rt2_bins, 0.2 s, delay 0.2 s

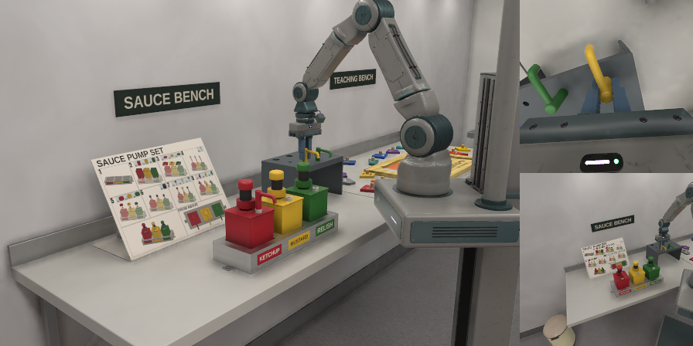R 372 -333 188, 0 0 -100, 81 59 0, 16. Base. Camera 508 1374 564, 1 -97 -25, -100 -1 -1

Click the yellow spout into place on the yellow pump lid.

0 133 151 151 129 128 128 255 128 128 128
